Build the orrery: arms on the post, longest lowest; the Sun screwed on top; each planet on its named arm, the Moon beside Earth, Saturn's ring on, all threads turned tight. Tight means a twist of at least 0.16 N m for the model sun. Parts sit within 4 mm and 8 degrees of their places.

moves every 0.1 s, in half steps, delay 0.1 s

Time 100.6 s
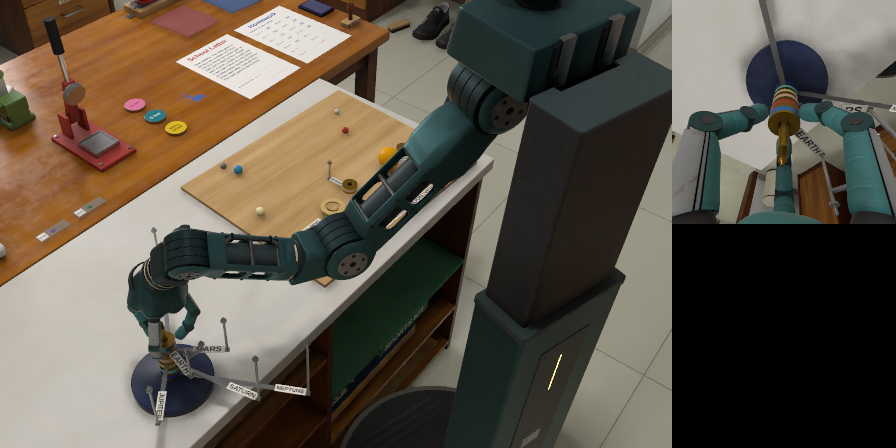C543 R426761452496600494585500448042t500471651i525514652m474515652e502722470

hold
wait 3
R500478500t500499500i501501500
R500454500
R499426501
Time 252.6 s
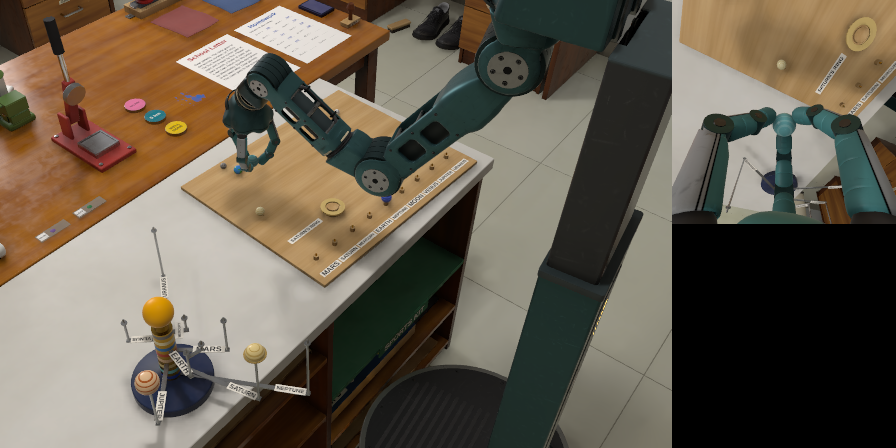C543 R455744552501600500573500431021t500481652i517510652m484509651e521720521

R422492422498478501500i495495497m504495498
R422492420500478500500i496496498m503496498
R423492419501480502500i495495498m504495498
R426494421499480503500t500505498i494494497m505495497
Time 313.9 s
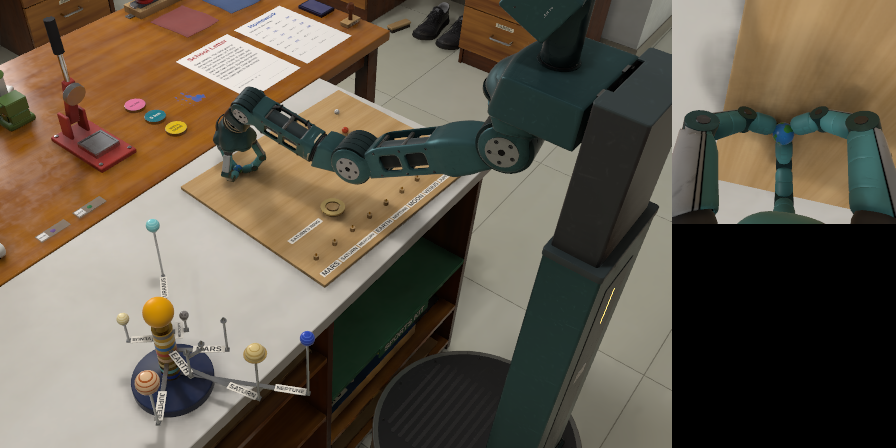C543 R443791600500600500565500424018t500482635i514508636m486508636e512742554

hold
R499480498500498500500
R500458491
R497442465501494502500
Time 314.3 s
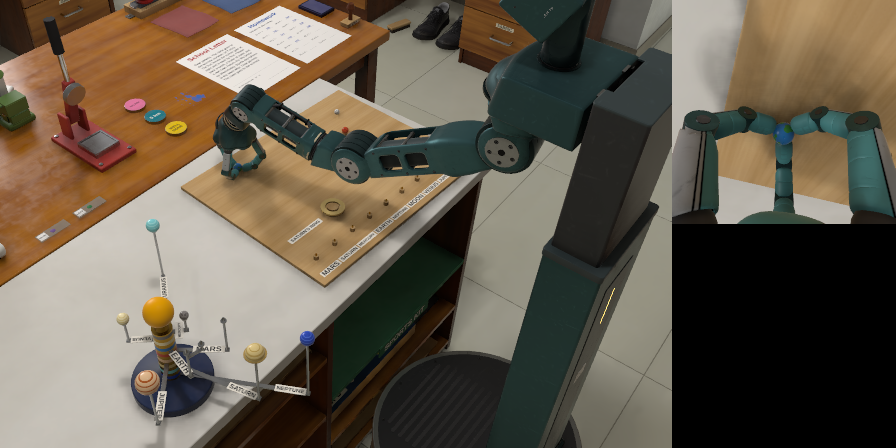C543 R443788599500600500566500424018t500482635i515508636m485508636e512742554

R496436438500490500500
R497436418500486500500
R497440409500484500500
R498448403499482498500
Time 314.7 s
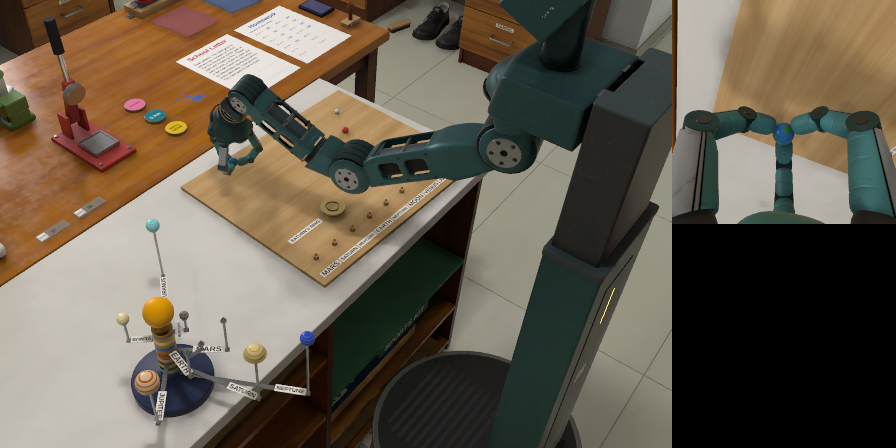C543 R443774585499600501571501430018t500482635i515508636m485508636e511744549

R498448403499480498500
R498450403499480498500
R499452401499482498500
R499454401499480498500
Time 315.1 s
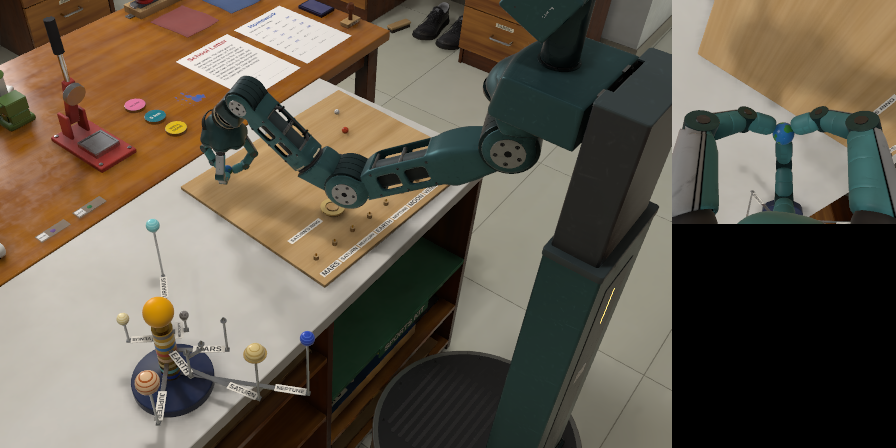C543 R442763564499600501581501441018t500482635i515508636m485508636e508746540

R499454401497480499500
R499456401497480499500
R498456399500478500500
R500458398500478500500
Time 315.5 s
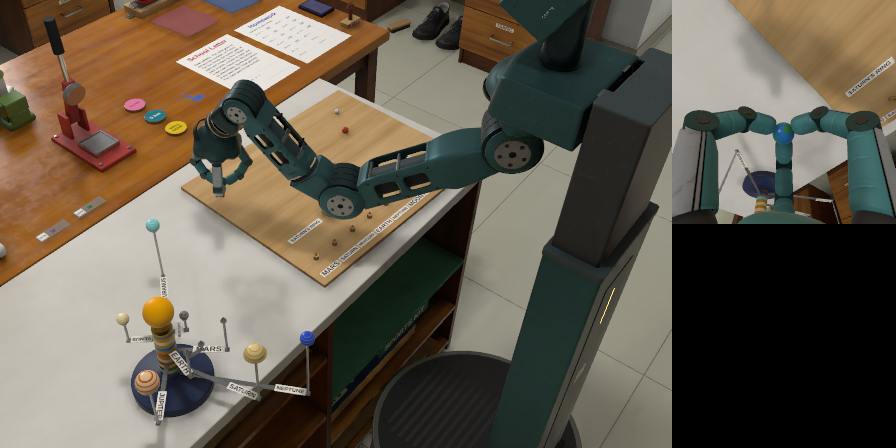C543 R442753542499600500589500454018t500482635i515508636m485508636e504743529

R500458398500478500500
R498460399499478498500
R497464397499478498500
R497464397500478500500
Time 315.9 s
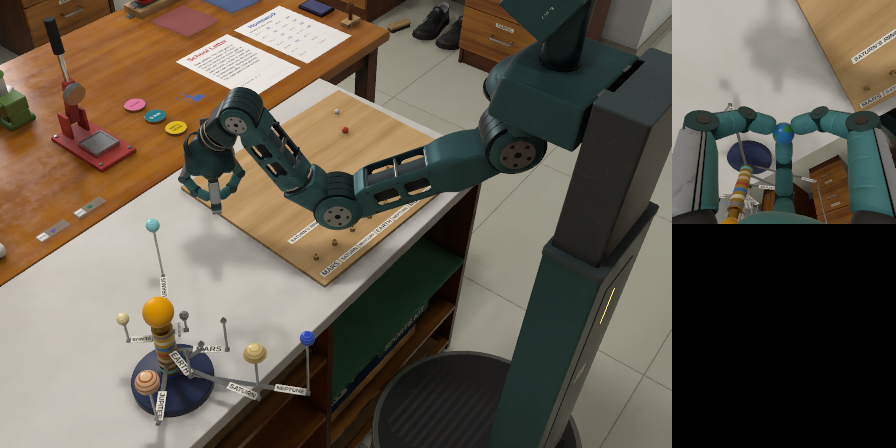C543 R442745520500600500595500469018t500482635i515508636m485508636e501739517

R497466397500478500500
R496470395498478501500
R497472393498478501500
R497474393500478500500
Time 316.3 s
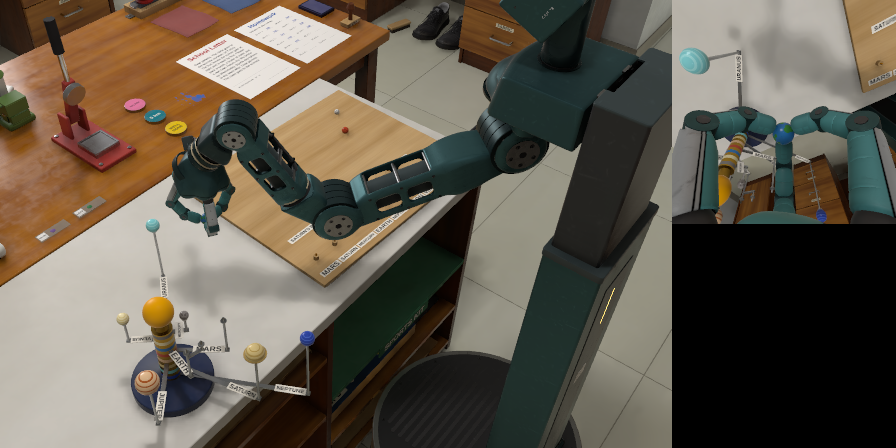C543 R441738497499600500599501486018t500482635i515508636m485508636e499733504

R495476394500478500500
R495480394498478501500
R497486393498478501500
R499492392500478500500
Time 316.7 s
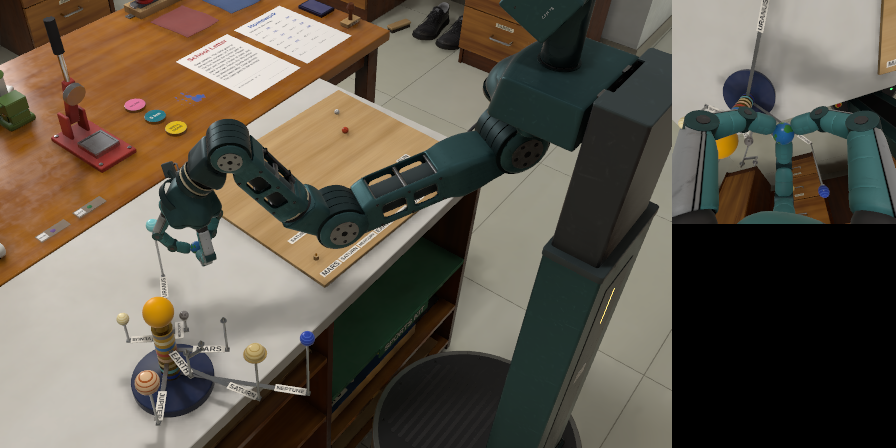C543 R441733474500600500600500502018t500482635i515508636m485508636e500725491

R499496392500480500500
R500504394498482501500i497497497m503497498
R500514398498482501500i497497497m503497498
R500524411498484501500i497497498m503497498
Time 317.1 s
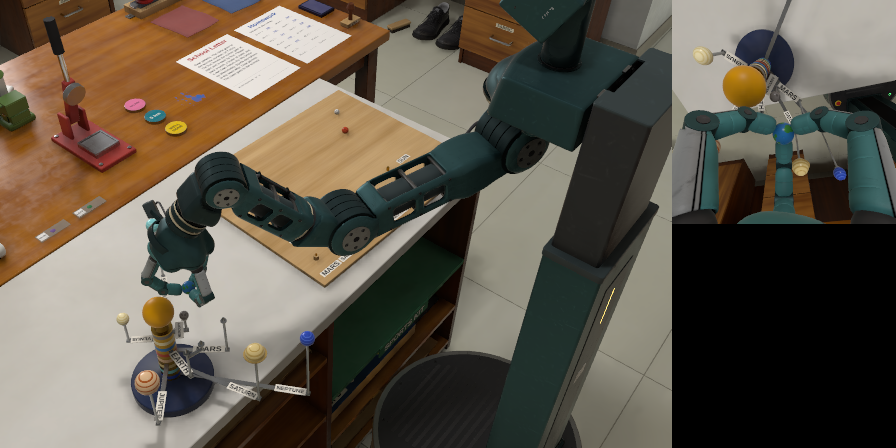C543 R440733451500600501599500517018t500482635i515508636m485508636e503717479

R502532428498488501500i497497498m503497498
R500538450498492501500i497497498m503497498
R499540469498494501500i497497498m503497498
R501534486i497496498m503497498
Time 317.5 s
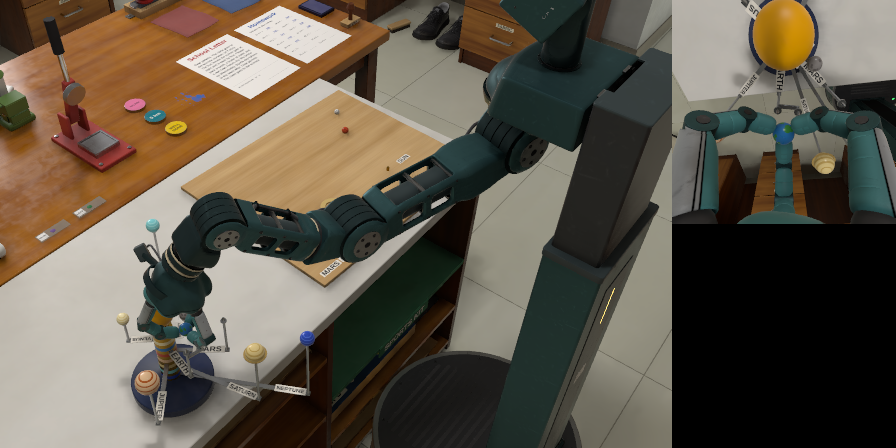C543 R441740437500600500597500525018t500482635i515508636m485508636e506714472

R500526496i497496498m503497498
R499514498i497496498m503497498
Ri497496498m503497498
Ri497496498m503497498
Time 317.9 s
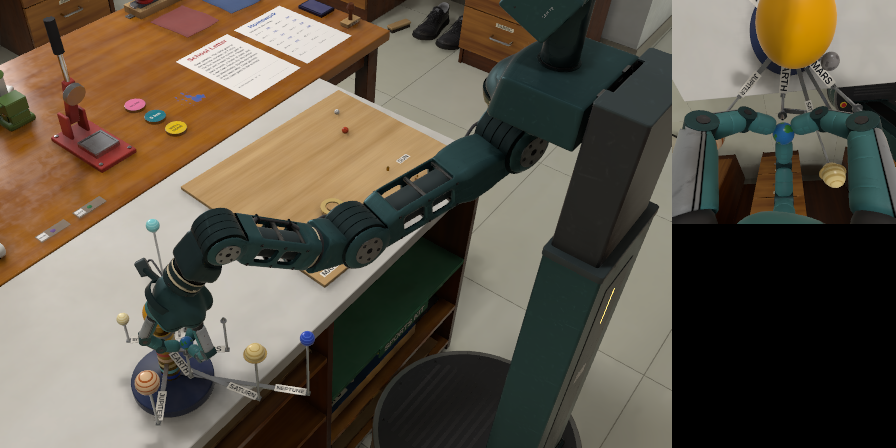C543 R441745435500600500597500526018t500482635i515508636m485508636e507717472

Ri497496498m503497498
Ri497496498m503497498
R499504503i497496498m503497498
R495506503i497496498m503497498
R495506503i497496497m503497498
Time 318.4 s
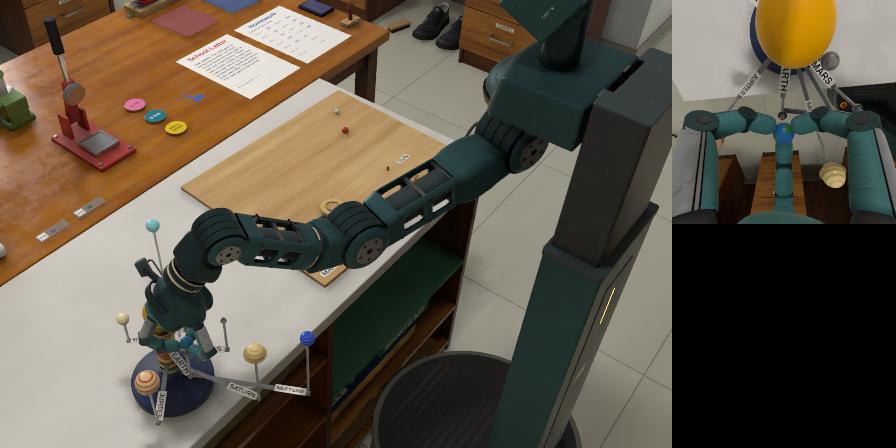C543 R441745435500600500597501526018t500482635i515508636m485508636e507718472

R496504502i497496497m503497498
Ri497496497m503497498
Ri497496498m503497498
Ri497496498m503497498
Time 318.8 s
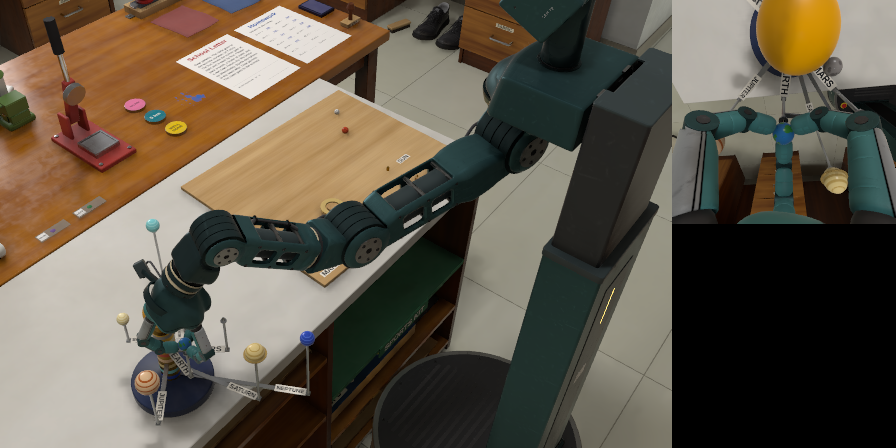C543 R440746436500600500597500526018t500482635i514508636m485508636e507718472

Ri497496498m503497498
Ri497496498m503497498
R502502499i497496498m503497498
R502504499i497496498m503497498
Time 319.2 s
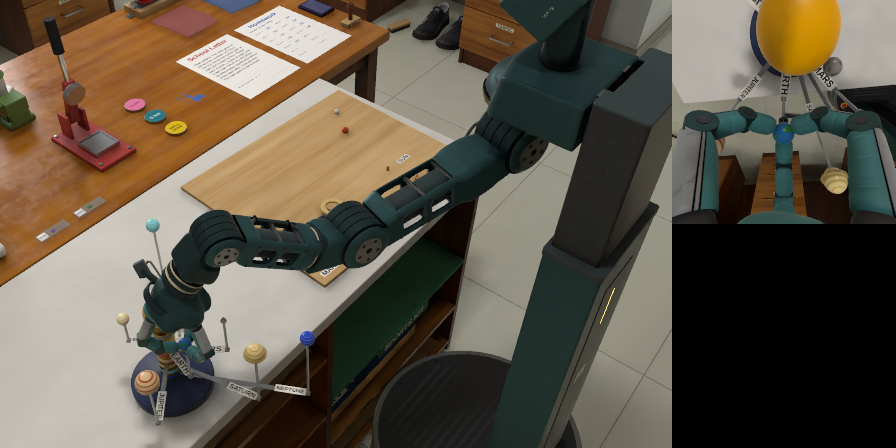C543 R440746436500600500597500526018t500482635i515508636m485508636e507718473

R502504499i497496498m503497498
R500506500i497496498m503497498
R500508500i497496498m503497498
R500508500i497496497m503497498
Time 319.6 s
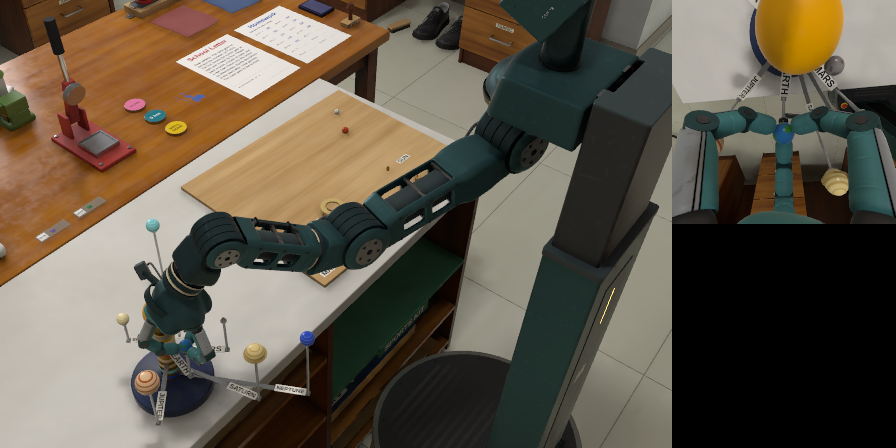C543 R440747435499600500597501526018t500482635i515508636m485508636e507718472

R500506500i497496497m502497498
R500506500i497496497m502497498
Ri497496498m503497498
R501502502i497496498m503497498
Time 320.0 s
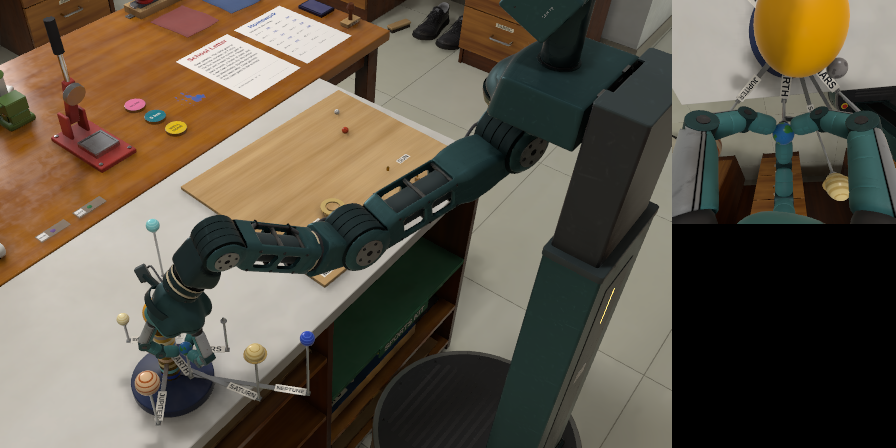C543 R440749435500600500597501526018t500482635i514508636m485509636e507719473

Ri497496498m503497498
Ri497496498m503497498
Ri498497499m502497499
Rt500501500i499499500m501499500
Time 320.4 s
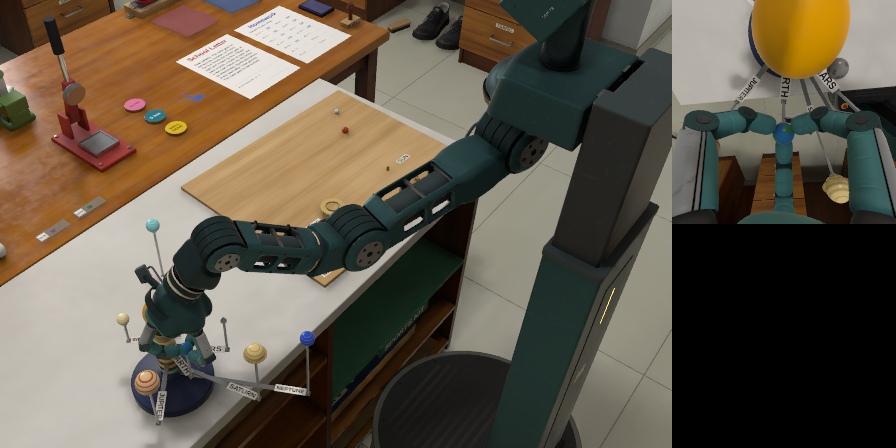C543 R440749436500600500597500526018t500482635i515508636m485508636e507720473

Rt500499500i501500500m499500500
Rt500498500
Ri502501499m498501499
Rt500497500m498501500
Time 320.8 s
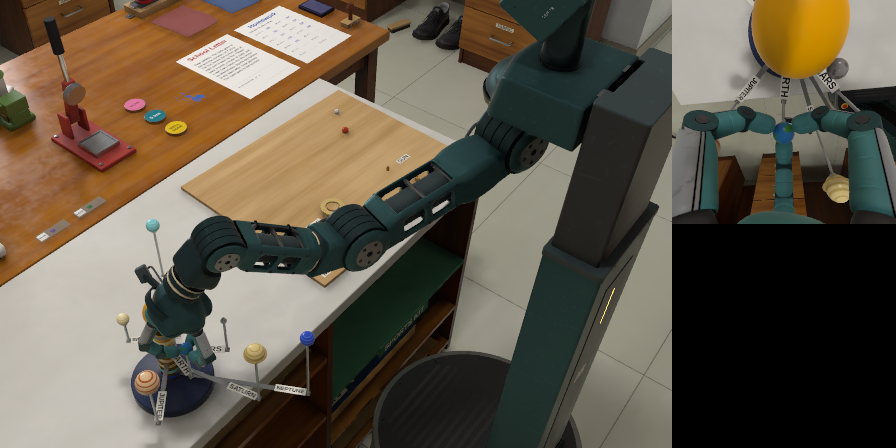C543 R440749436500600500597500526020t500481636i516509637m484509636e507720473

Rt500497500i503502500m497502500
Rt500498500
Rm498501500
Ri501501500
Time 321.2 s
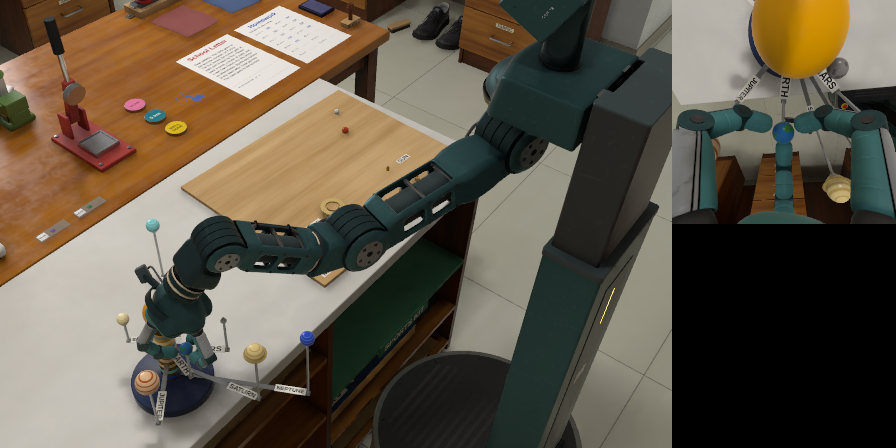C543 R440749435500600500597500526027t500478636i519511636m481511636e507720473

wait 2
R500478500
R499456503
R491438521500504500500
R479434545500510500500
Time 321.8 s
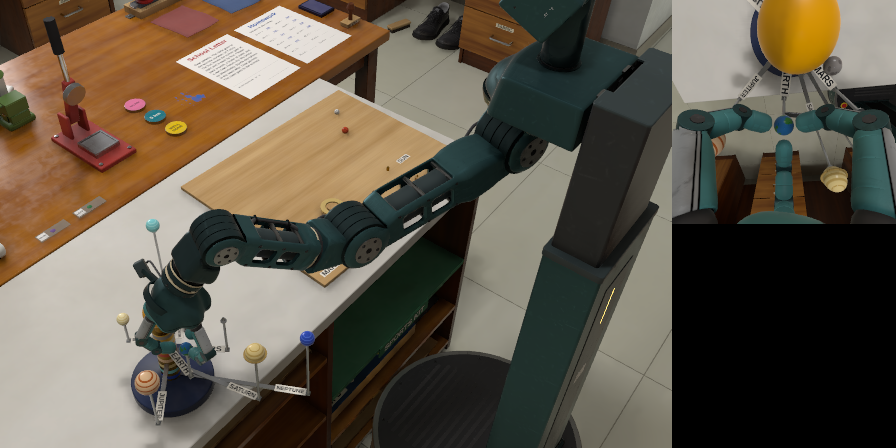C543 R440745436500600500597500526028t500477636i519511636m481511636e507716472

R469448573500516500500
R463470592502518499500
R462486602502520499500
R464492606500522500500
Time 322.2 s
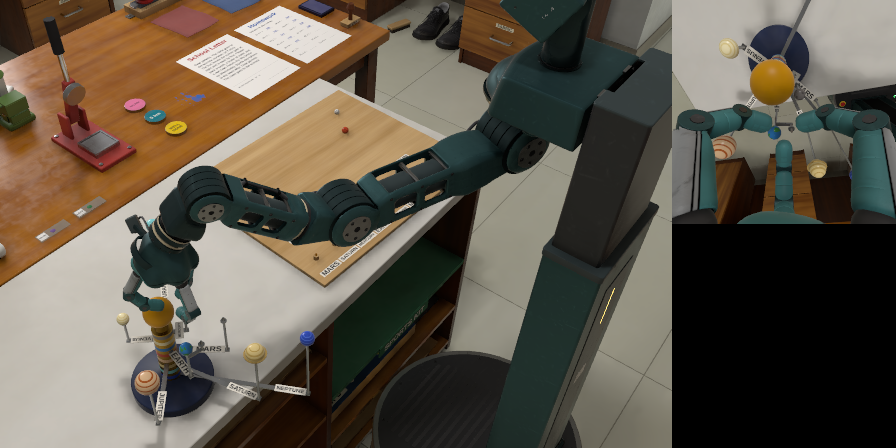C543 R434734450500600500599500516028t500477636i519511636m481511636e502710479

R469498607500522500500
R473500607500520500500
R479504609500520500500
R482506610501522502500
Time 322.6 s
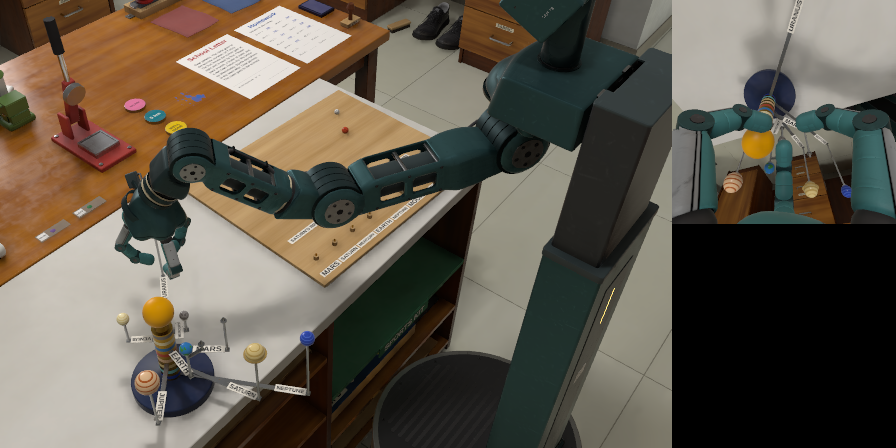C543 R427733473500600500600500500028t500477636i519511636m481511636e497711491

R486506610501522502500
R491508609502520499500
R495510609502520499500
R498512610500522500500
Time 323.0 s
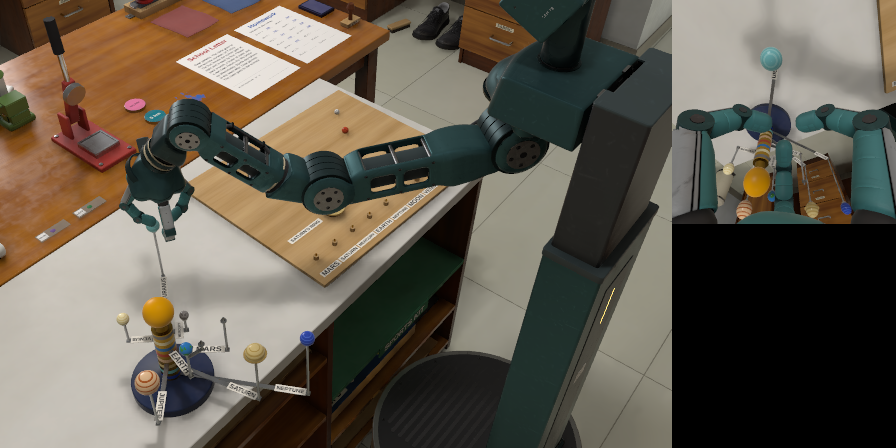C543 R423735497500600500599500484028t500477636i519511636m481511636e494715503

R504514609500522500500
R509514611500522500500
R513514609500520500500
R515514608502520499500
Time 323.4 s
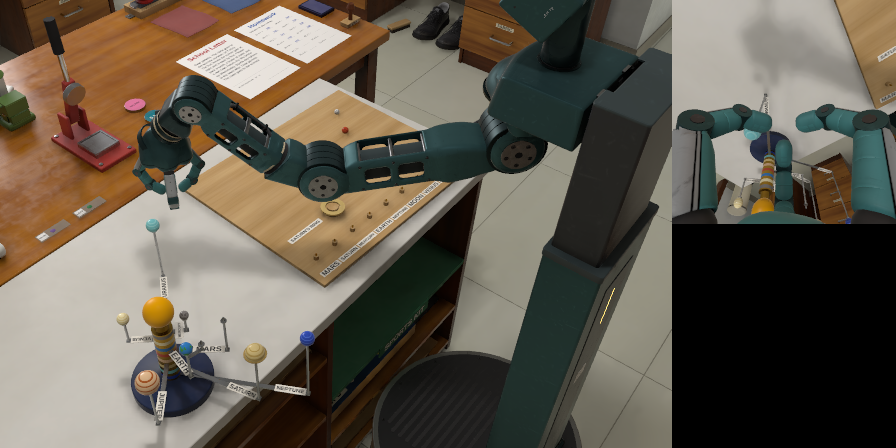C543 R424737521499600500595501468028t500477636i519511636m481511636e494719516

R519514608502522499500
R525518607500522500500
R529518605500522500500
R531518604500522500500
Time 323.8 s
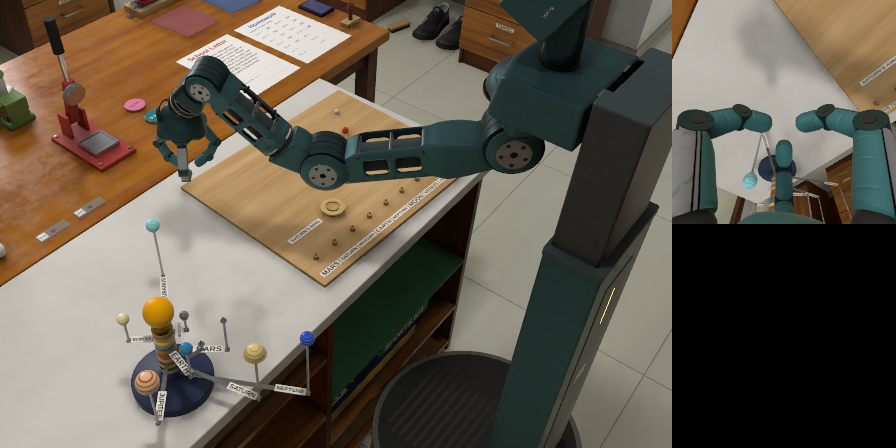C543 R428741544500600500589500454028t500477636i519511636m481511636e496724529

R537520603502522499500
R540520601502522499500
R544520599500522500500
R547520597500522500500
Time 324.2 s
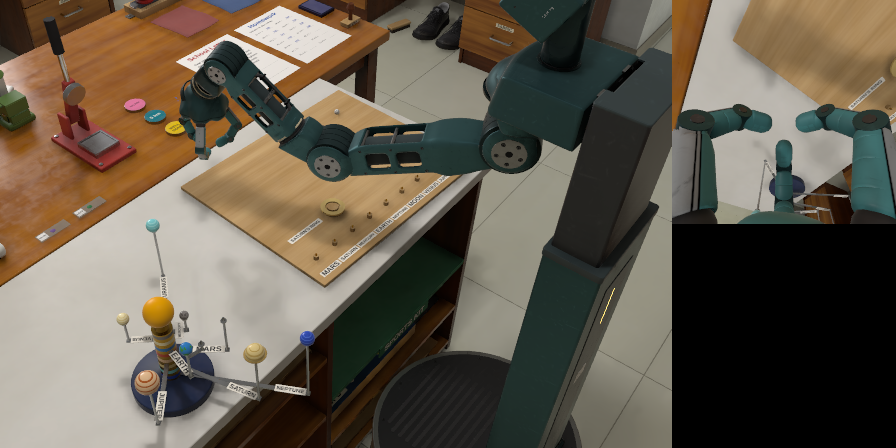C543 R436745567500600500580500440028t500477636i519511636m481511636e500728541

R554524596502522499500
R554524593502520499500
R558524591500520500500
R561524588500522500500
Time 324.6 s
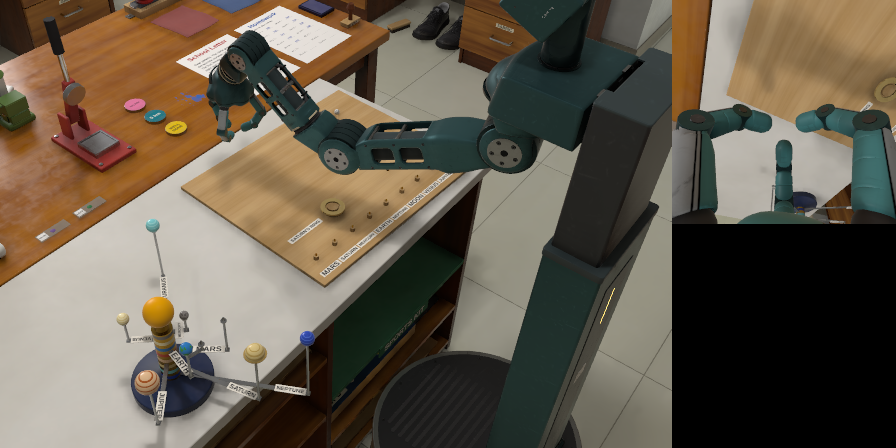C543 R447750587500600501569500428028t500477636i519511636m481511636e506733552

R566526585500522500500
R568528581500522500500
R574528578502522499500
R575528576502522499500
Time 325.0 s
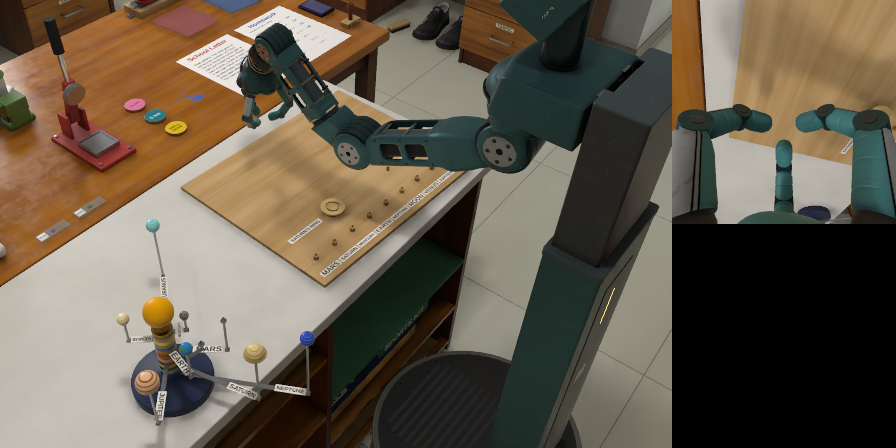C543 R461756606500600500556500417028t500477636i519511636m481511636e514738562

R577532572500522500500
R580534568500522500500
R582536565500522500500
R583536562500522500500
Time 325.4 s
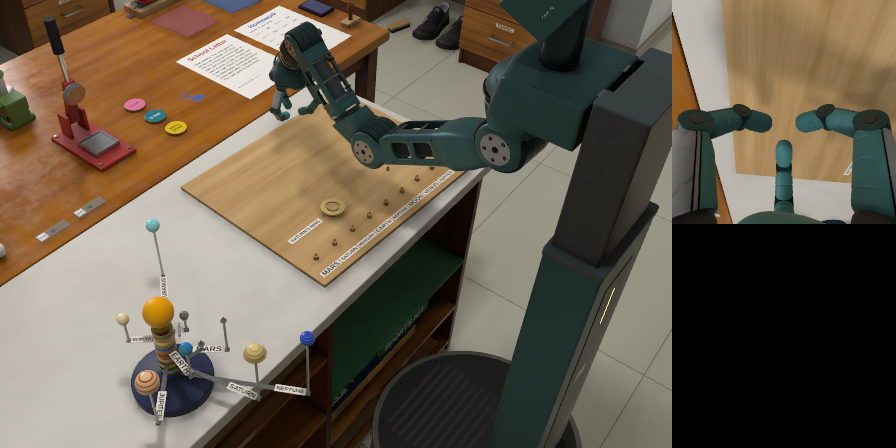C543 R478763622500600500542500409028t500477636i519511636m481511636e524744569

R583538558502522499500
R582542551502520499500
R573542543500518500500
R562540535500514500500
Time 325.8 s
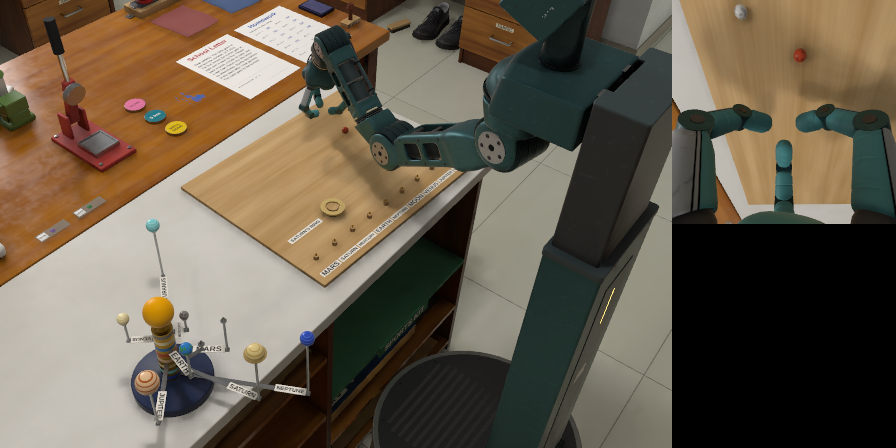C543 R496771635500600501526501404028t500477636i519511636m481511636e535749573

R548538526500512500500
R536536517502508499500
R523532508502504499500
R512522505500502500500
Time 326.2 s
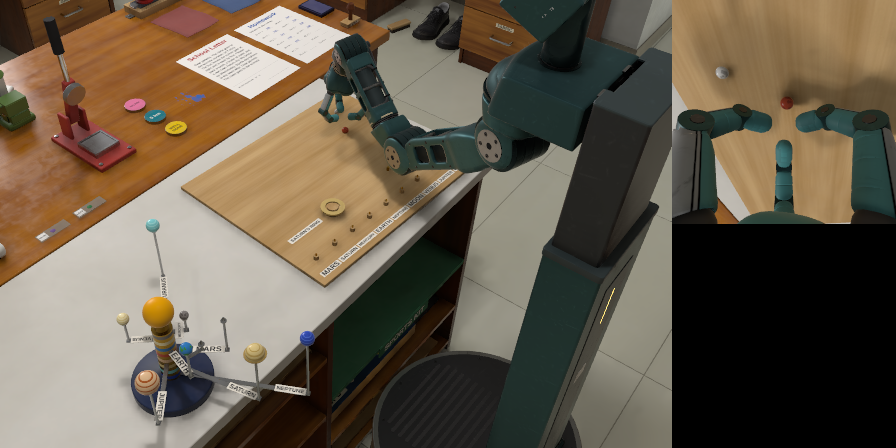C543 R507779641500600500517500402028t500477636i519511636m481511636e541754574

R504512503
hold
hold
hold
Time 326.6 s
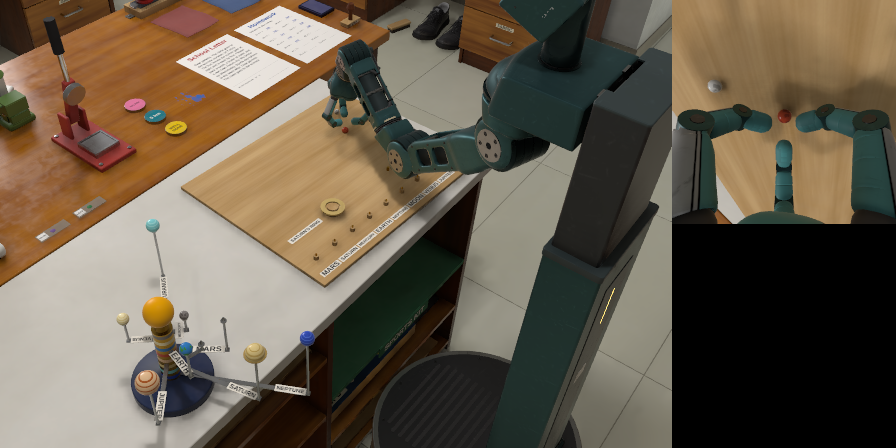C543 R508783641500600500516500401028t500477636i519511636m481511636e543755574

R499514498
R499526498499500498500
R499532498
R499530498
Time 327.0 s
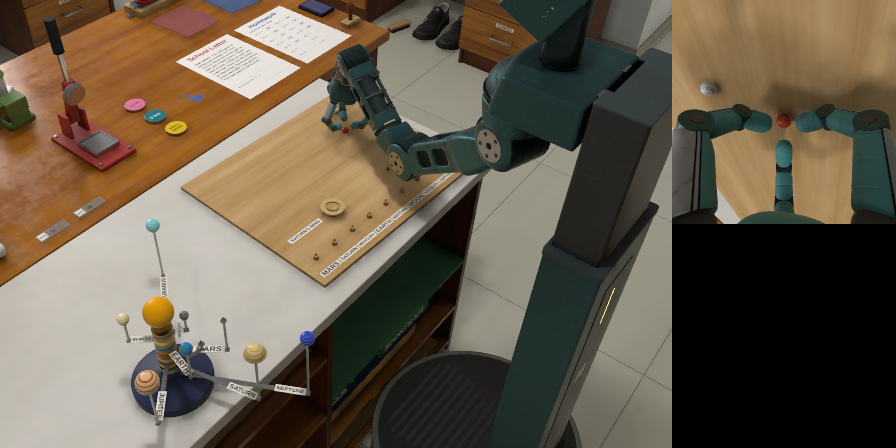C543 R508786641500600500517500401028t500477636i519511636m481511636e543756573

R500526500
R500518500
hold
hold
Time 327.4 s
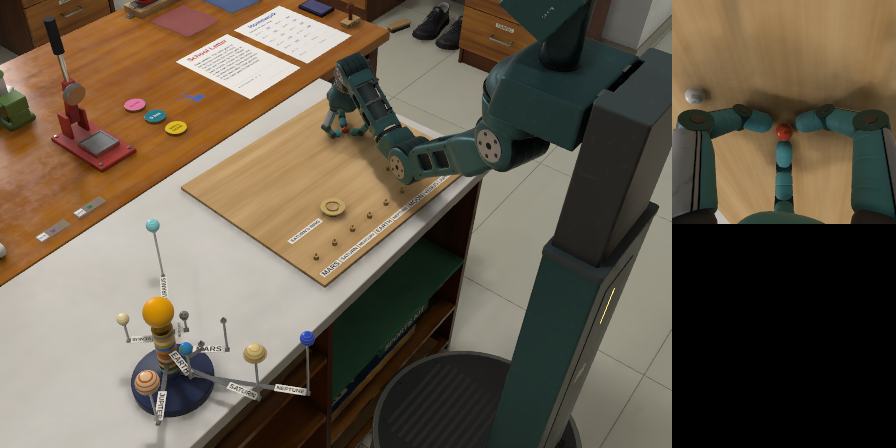C543 R508791641500600500517500401028t500477636i519511636m481511636e544758572

Rt500500501
hold
Rt500503500i498499500m502499500
Rt500505500i496498500m504498500
hold
Rt500504500i496498500m504498500
Rt500503500i496498500m504498500
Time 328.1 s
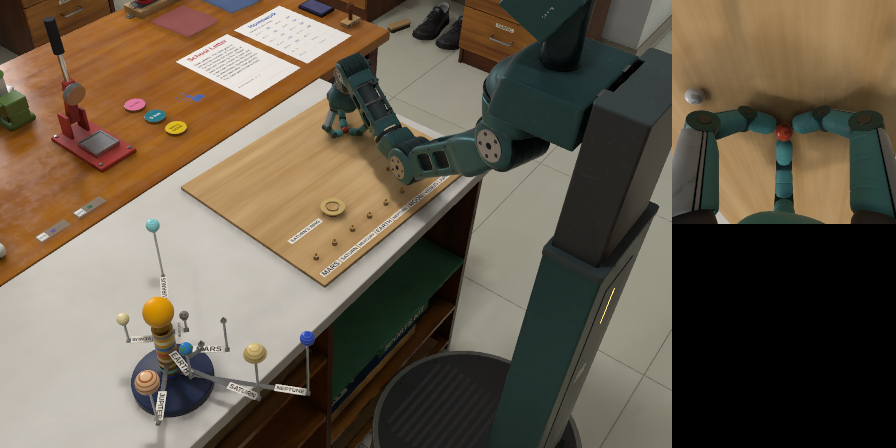C543 R508791641500600500517500401020t500482636i516509636m484509636e544758572

Rt500503500i496498500m504498500
Rt500504500i496498500m504498500
Rt500500499i498499499m501499499
R500502500t500502498i496498497m504498497
hold
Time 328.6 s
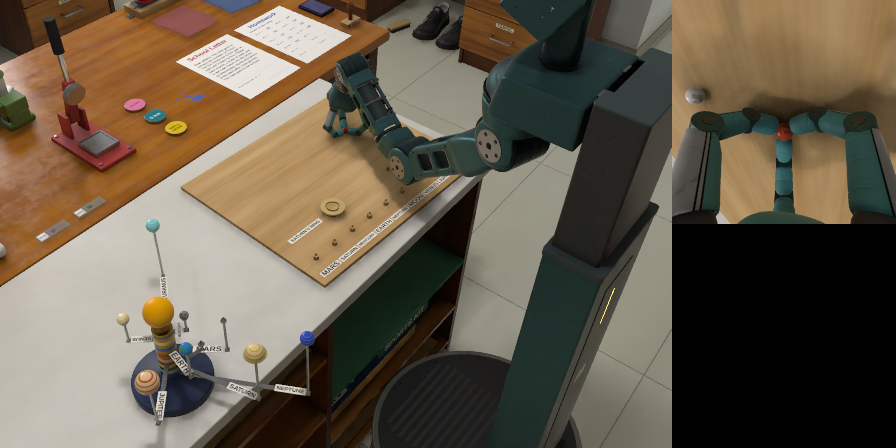C543 R508791641500600500517500401015t500485637i514508637m486508637e544758572

hold
hold
R499480498
R496458497m503498498
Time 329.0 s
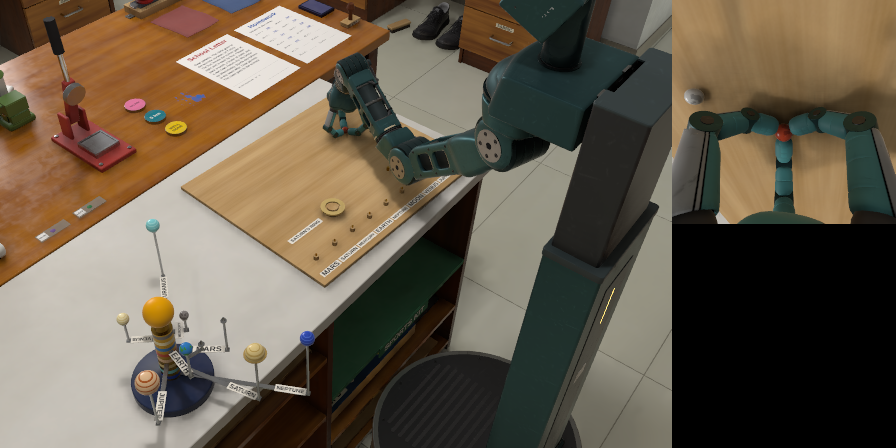C543 R508791641500600500517500401014t500485636i513508636m487508636e544758572

R488430495500498500500
R480414488500496500500
R465406480500492500500
R452410469500488500500
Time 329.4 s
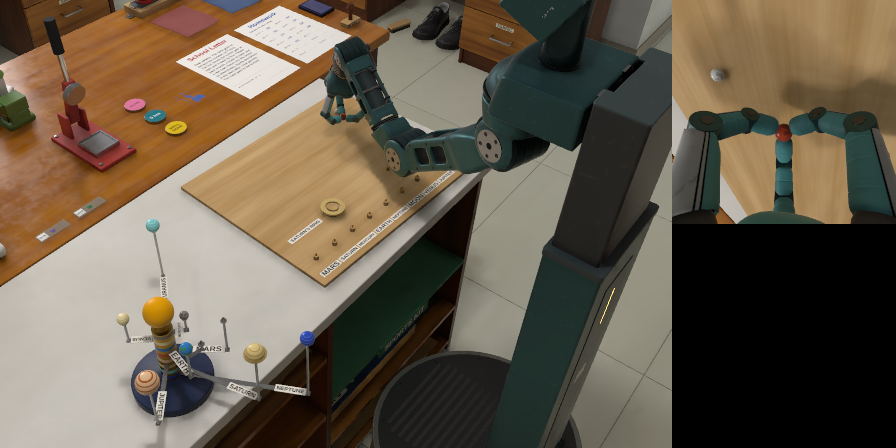C543 R506778640500600500518500402014t500485636i513508636m487508636e540753574

R443418460500486500500
R435426455500484500500
R431436448499482498500
R428446441499482498500
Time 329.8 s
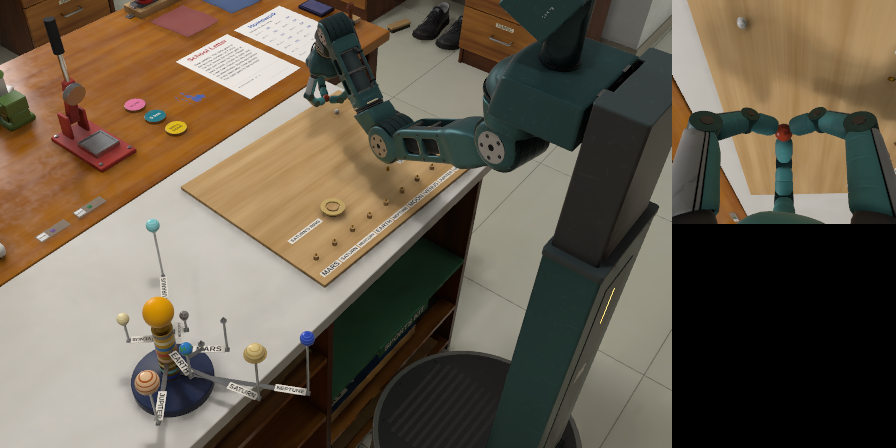C543 R494760632500600501528501404014t500485636i513508636m487508636e531744575

R427454435500482500500
R427460432498480501500
R428464430498480501500
R430468424500480500500
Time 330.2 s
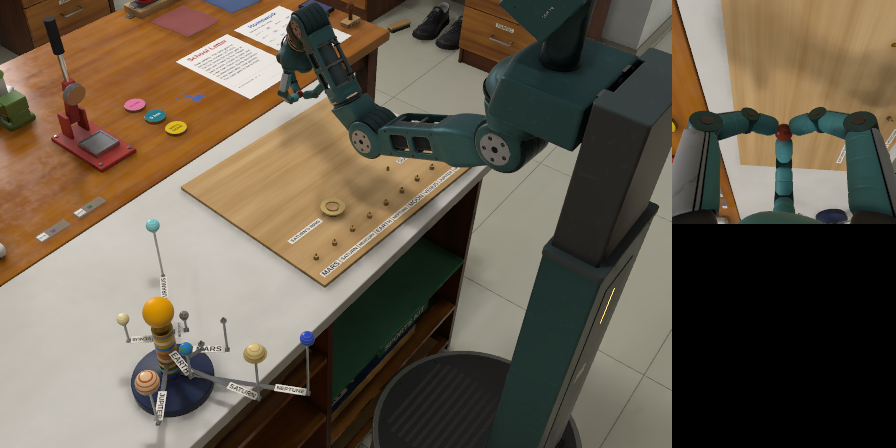C543 R478749618501600500541500409014t500485636i513508636m487508636e520737570

R432474420500480500500
R435478417498478501500
R439482415498478501500
R441484411500478500500
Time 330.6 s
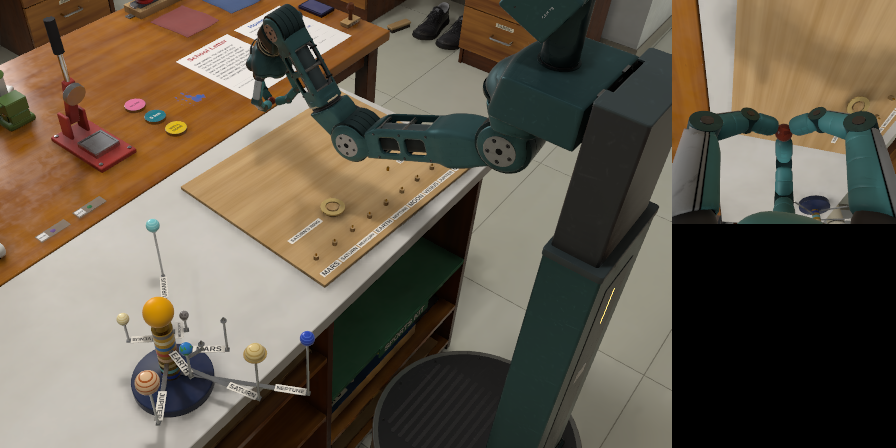C543 R464743601501600500555500416014t500485636i513508636m487508636e511733561

R445486409500480500500
R449488405500480500500
R453490403498478501500
R457492403498478501500
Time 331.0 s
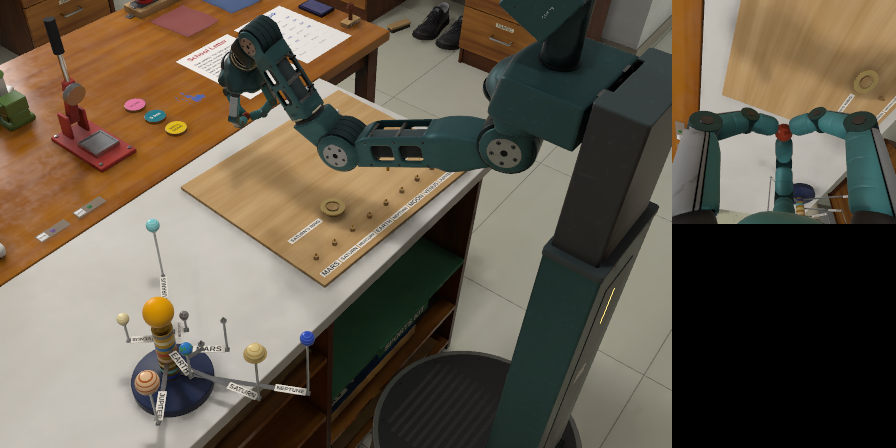C543 R451740581501600501567500426014t500485636i513508636m487508636e504731550

R461494401500478500500
R464496399500480500500
R469498396498480501500
R474498396498478501500
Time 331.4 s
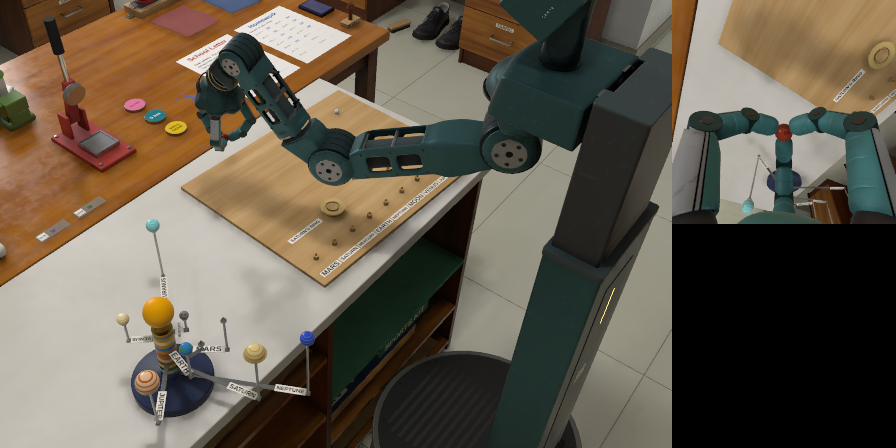C543 R443739559501600501579500438014t500485636i513508636m487508636e499730537

R478500396500478500500
R482502394500478500500
R488504393500478500500
R491504394498478501500
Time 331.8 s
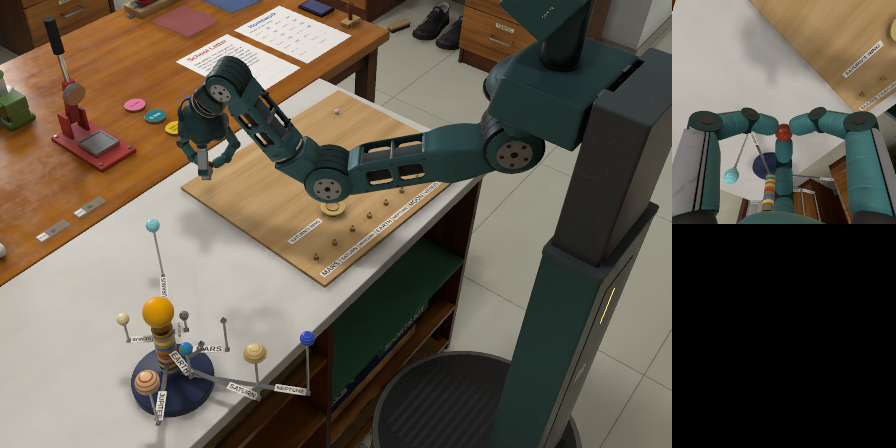C543 R438739536500600501588500452014t500485636i513508636m487508636e497730524

R494504392498480501500
R500504394500480500500
R504506393500478500500
R509508393500478500500
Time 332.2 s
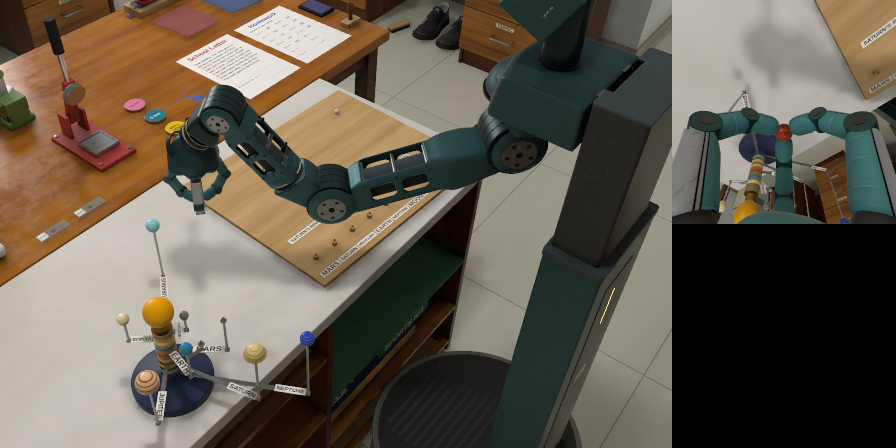C543 R436740513500600501594500466014t500485636i513508636m487508636e498730511

R513508393498478501500
R519508395498478501500m503497498
R523510395500480500500i497498498m503497498
R526512395500480500500i497498498m503497498
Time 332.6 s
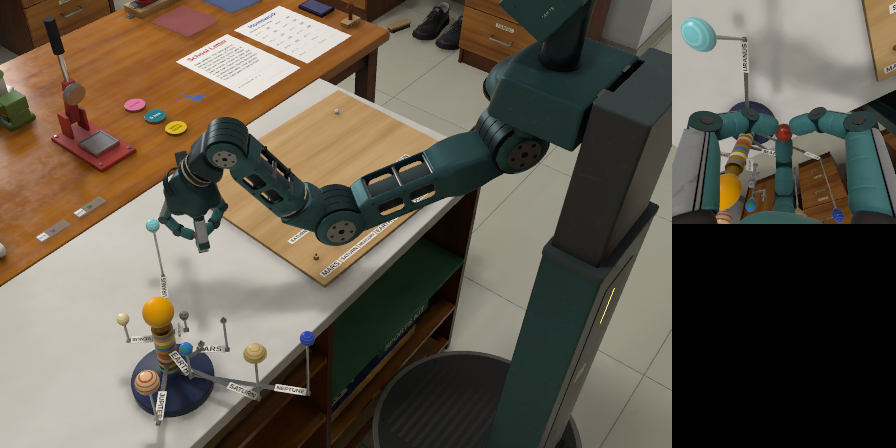C543 R439741490500600500598500482014t500485636i513508636m487508636e500732498

R529512401500480500500i497497498m503497498
R531510406499480498500i497497498m503497498
R533510417499482498500i497497498m502497498
R530510429498484501500i498497498m502497498
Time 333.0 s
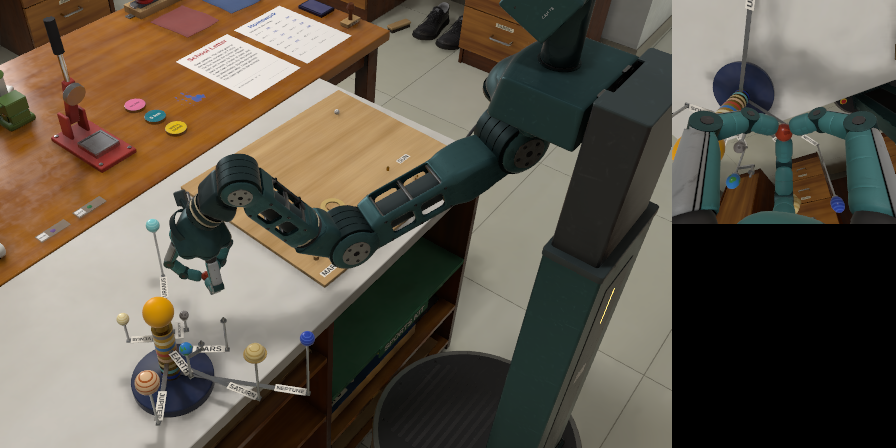C543 R445744468500600501600500497014t500485636i513508636m487508636e505733486

R526508443498486501500i498497498m503497498
R522508452500490500500i498497498m502497498
R518506466500492500500i497497498m502497498
R511504478i497497498m502497498
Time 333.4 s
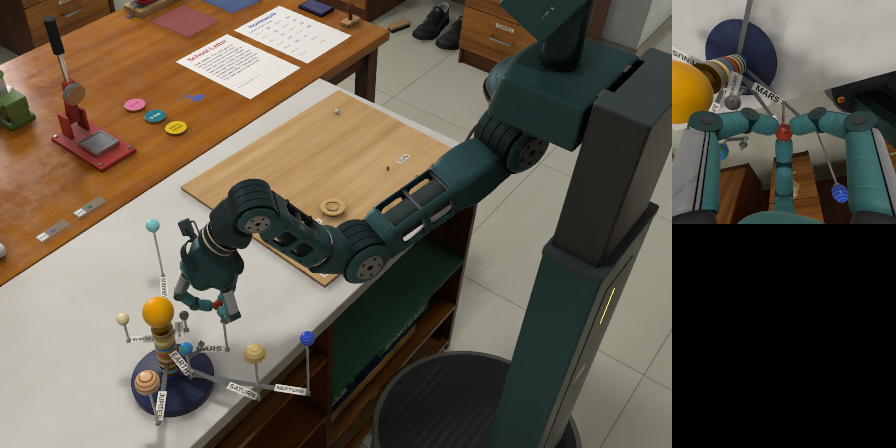C543 R451746455500600501600500508014t500485636i513508636m487508636e510735479

R506500490499498498500i497497498m502497498
R501500497i498497498m502497498
Ri498497498m502497498
Ri498497498m502497498
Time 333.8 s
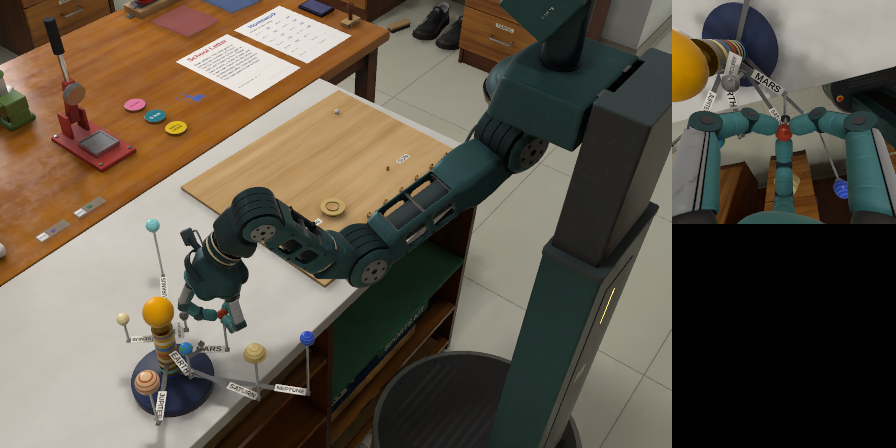C543 R453746451501600501599499510014t500485636i513508636m487508636e510735477

Ri497497498m502497498
R501500502i497497498m502497498
R502500504i498497498m502497498
R501502506i498497498m502497498
Ri498497498m502497499
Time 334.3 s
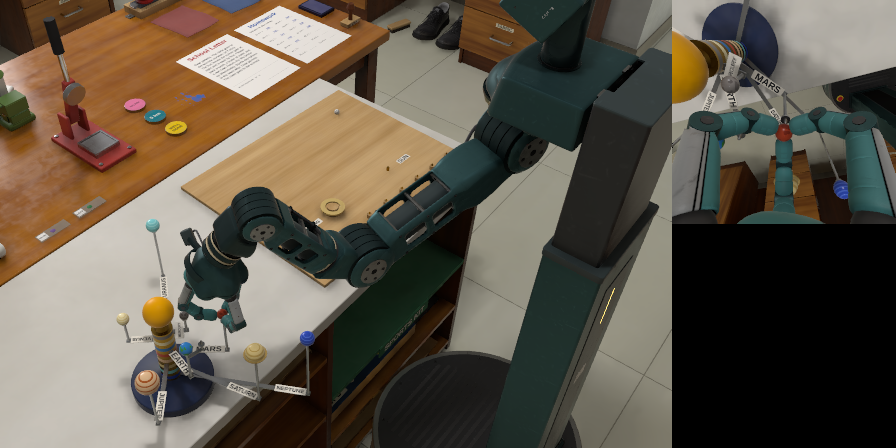C543 R453747452500600500599499510014t500485636i513508636m487508636e510735477

Ri498497498m502497499
R501500502i498497498m502497499
Ri498497498m502497498
Ri498497498m502497498
